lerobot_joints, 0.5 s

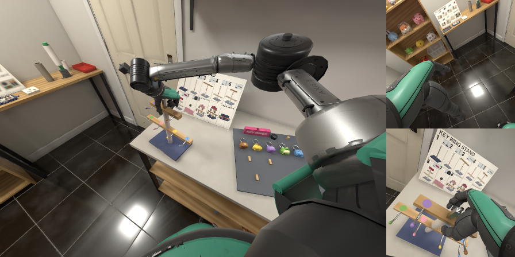R joints 102 28 -103 94 -117 97 -53, 549 -124 1040, 12 7 -99, 50 -87 0, 42, tips 15 18 125, 24 75 125, 6 75 125, -10 42 63, -22 40 56. L joints 81 132 -40 126 109 -82 41, 253 463 1276, 11 -17 -98, -82 -57 1, 96, tips 15 12 123, 21 -106 124, 4 -106 125, -13 -107 122, -28 -104 102. Torso joints 320. Base. Head -25 43. Camera 98 -35 1378, 63 -31 -71, -42 -91 2
{"right_j1.pos": 102.3, "right_j2.pos": 28.2, "right_j3.pos": -103.0, "right_j4.pos": 94.0, "right_j5.pos": -116.5, "right_j6.pos": 97.0, "right_j7.pos": -52.5, "right_grip.pos": 44, "right_thumb_x.pos": 14.5, "right_thumb_y.pos": 17.9, "right_thumb_z.pos": 124.5, "right_index_x.pos": 23.9, "right_index_y.pos": 74.9, "right_index_z.pos": 125.2, "right_middle_x.pos": 6.4, "right_middle_y.pos": 74.8, "right_middle_z.pos": 125.5, "right_ring_x.pos": -9.8, "right_ring_y.pos": 41.6, "right_ring_z.pos": 62.8, "right_little_x.pos": -21.8, "right_little_y.pos": 39.7, "right_little_z.pos": 55.8, "left_j1.pos": 81.3, "left_j2.pos": 132.5, "left_j3.pos": -39.7, "left_j4.pos": 125.8, "left_j5.pos": 108.5, "left_j6.pos": -81.7, "left_j7.pos": 41.3, "left_grip.pos": 100, "left_thumb_x.pos": 15.0, "left_thumb_y.pos": 12.0, "left_thumb_z.pos": 123.1, "left_index_x.pos": 21.1, "left_index_y.pos": -105.7, "left_index_z.pos": 124.2, "left_middle_x.pos": 4.0, "left_middle_y.pos": -106.2, "left_middle_z.pos": 125.3, "left_ring_x.pos": -12.6, "left_ring_y.pos": -106.9, "left_ring_z.pos": 121.5, "left_little_x.pos": -28.1, "left_little_y.pos": -104.4, "left_little_z.pos": 102.2, "t1.pos": 320.3, "forward.pos": 0.0, "left.pos": 0.0, "turn_left.pos": 0.0, "pan.pos": -24.9, "tilt.pos": 42.8}

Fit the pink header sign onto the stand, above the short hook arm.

{"right_j1.pos": 105.4, "right_j2.pos": 36.7, "right_j3.pos": -99.2, "right_j4.pos": 99.1, "right_j5.pos": -111.7, "right_j6.pos": 96.8, "right_j7.pos": -58.0, "right_grip.pos": 44, "right_thumb_x.pos": 14.6, "right_thumb_y.pos": 17.2, "right_thumb_z.pos": 124.6, "right_index_x.pos": 23.9, "right_index_y.pos": 74.9, "right_index_z.pos": 125.1, "right_middle_x.pos": 6.6, "right_middle_y.pos": 75.0, "right_middle_z.pos": 125.4, "right_ring_x.pos": -9.8, "right_ring_y.pos": 40.5, "right_ring_z.pos": 65.4, "right_little_x.pos": -21.8, "right_little_y.pos": 39.8, "right_little_z.pos": 59.1, "left_j1.pos": 81.2, "left_j2.pos": 132.5, "left_j3.pos": -39.5, "left_j4.pos": 125.9, "left_j5.pos": 108.5, "left_j6.pos": -81.8, "left_j7.pos": 41.5, "left_grip.pos": 100, "left_thumb_x.pos": 15.0, "left_thumb_y.pos": 12.0, "left_thumb_z.pos": 123.1, "left_index_x.pos": 21.1, "left_index_y.pos": -105.7, "left_index_z.pos": 124.2, "left_middle_x.pos": 4.0, "left_middle_y.pos": -106.2, "left_middle_z.pos": 125.3, "left_ring_x.pos": -12.6, "left_ring_y.pos": -106.9, "left_ring_z.pos": 121.5, "left_little_x.pos": -28.1, "left_little_y.pos": -104.4, "left_little_z.pos": 102.2, "t1.pos": 320.4, "forward.pos": 0.0, "left.pos": 0.0, "turn_left.pos": 0.0, "pan.pos": -25.0, "tilt.pos": 42.7}
